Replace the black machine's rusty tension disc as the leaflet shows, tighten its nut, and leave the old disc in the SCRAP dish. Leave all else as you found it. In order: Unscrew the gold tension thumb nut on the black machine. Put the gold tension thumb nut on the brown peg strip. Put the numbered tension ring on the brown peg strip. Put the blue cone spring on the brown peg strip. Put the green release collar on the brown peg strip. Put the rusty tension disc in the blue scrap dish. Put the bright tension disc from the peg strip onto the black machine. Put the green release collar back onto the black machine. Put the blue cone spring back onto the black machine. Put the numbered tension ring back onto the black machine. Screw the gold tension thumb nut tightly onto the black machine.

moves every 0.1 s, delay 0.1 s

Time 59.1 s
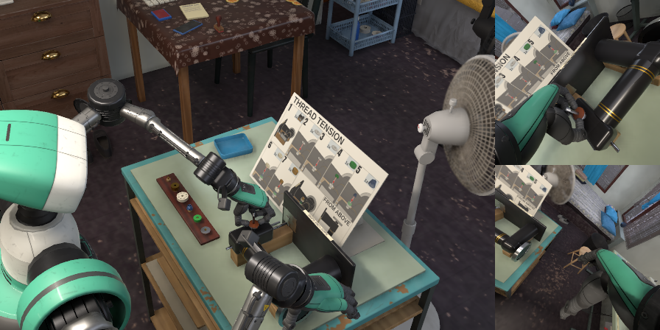C540 R531719403500600500587500550096t515488623i521606624m504606625r487607622l472604602e468726345 L505776514500600500402500482011t517472608i517435609m506457575r490460566l479461560e412711560

Li501504497m500500497r500500497l501500497
Lt500497498i500504498m500500497
Li500503500m500500497r500500497l501499497
Lm500500497r500500497
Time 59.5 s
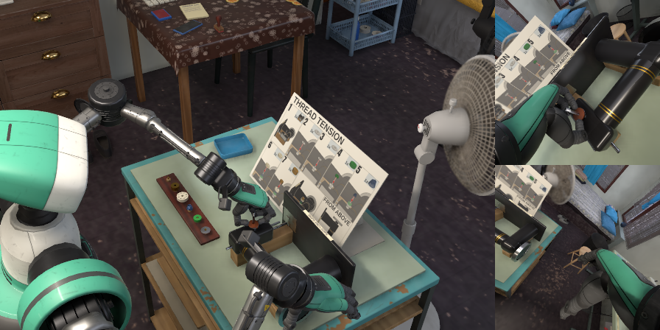C540 R531719403500600500587500550096t515488623i521606624m504606625r487607622l472604602e468726345 L505776514500600500402500482012t517474606i518437607m506456572r490460564l479461557e412711560

Lt500498499m500500497l500500498
L500499500m500500497r500500497l500500498
L500497500i501504498m500500497l500500498
L500493500
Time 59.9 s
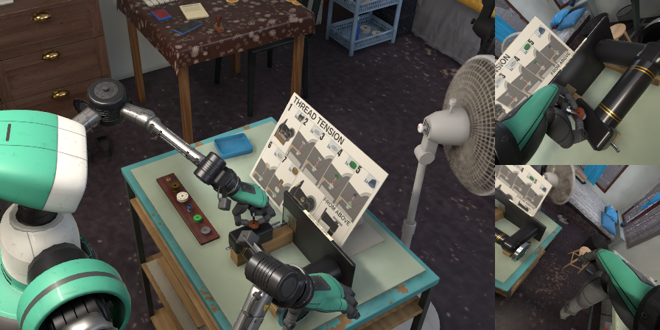C540 R531719403500600500587500550096t515488623i521606624m504606625r487607622l472604602e468726345 L505776514500600500402500482011t517473606i518436608m506456568r490460561l479460555e412711560

L500489500m500500497r500499498l500499499
L500484500
L500480500
L500478500m500499499r499498499l500499499
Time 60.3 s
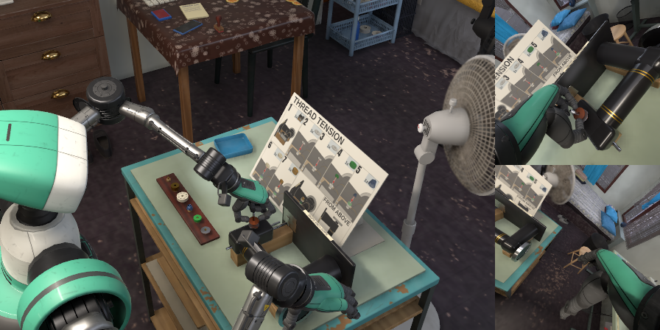C540 R531719403500600500587500550096t515488623i521606624m504606625r487607622l472604602e468726345 L505772514500600500402500482011t517473606i518436608m506456565r490459558l479460553e412710560

L500477500
L500478501
L499479503499499500500e496490500
L498484513499498500500e492491503
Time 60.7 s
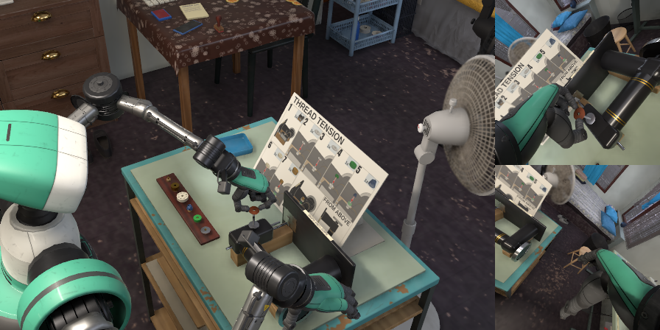C540 R531719403500600500587500550096t515488623i521606624m504606625r487607622l472604602e468726345 L505762514500600500402500482012t517473606i518436608m506455564r490458557l478459552e411707560

L496490527500496500500
L494498541500495501500
L494500550500494500500
L493504555500493500500e477505513
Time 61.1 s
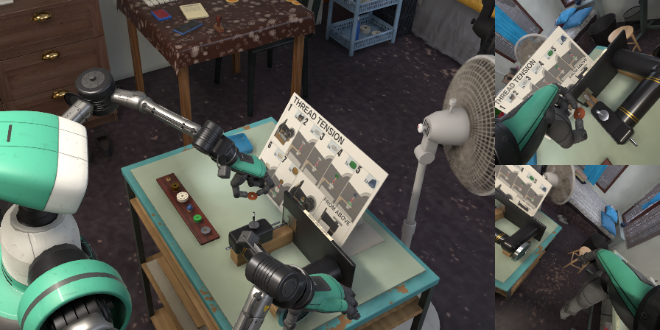C540 R531719403500600500587500550096t515488623i521606624m504606625r487607622l472604602e468727345 L504758524500600500403500477012t517473606i518436608m506455564r490458557l478458552e405705563

L492506557500492500500e478504511
L493506556500491500500
L493508556501490500500
L493510556501489500500
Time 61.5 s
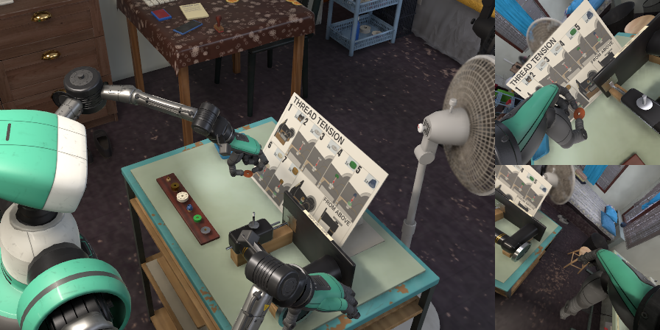C540 R531719403500600500587500550096t515488623i521606624m504606625r487607622l472604602e468726345 L501760548500600499406500467012t517473606i518436608m506455564r490458557l478458552e396707567

L493509556500489500500
L493510556500489500500e491506504
L493511555501488500500e495503502
L493511555501488500500e495506502
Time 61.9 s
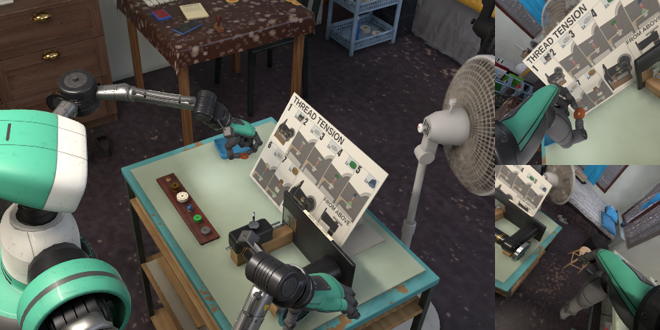C540 R531719404500600500587500550096t515488623i521606624m504606625r487607622l472604602e468726345 L498764571500600499412500452012t517473606i518436608m506455564r490458557l478458552e391711570

L493512555500489500500e499506501
L493516555500489500500
L494515554501489499500
L493519553501490500500
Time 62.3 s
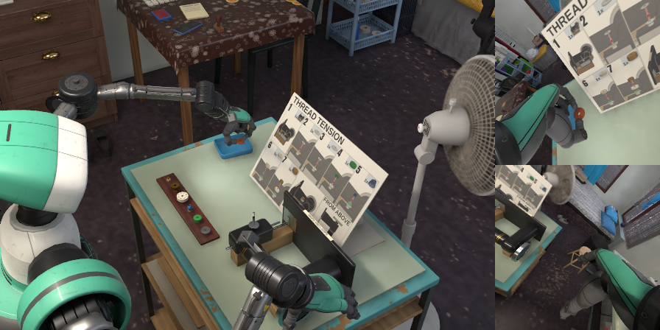C540 R531719403500600500587500550096t515488623i521606624m504606625r487607622l472604602e468726345 L495769595500600499421499438012t517473606i518436608m506455564r490458557l478458552e391714570

L493520552501490500500
L494523549501491500500t501499499
L495528546501492499500
L496529538501493499500
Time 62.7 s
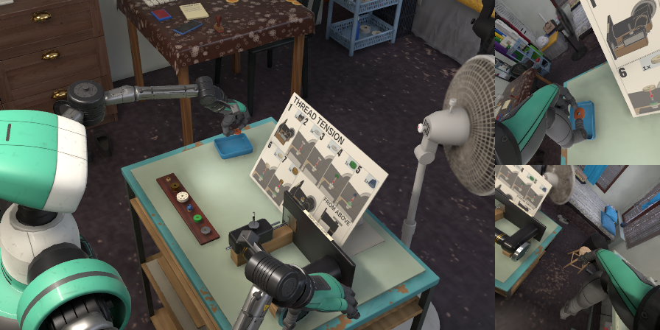C540 R531719403500600500587500550096t515488623i521606624m504606625r487607622l472604602e468726345 L492778617500600499431499428012t517473606i518436608m506455564r490458557l478458552e396720569

L497529527501494500500
L499524516501496500500
L500517507501497500500
L501509502
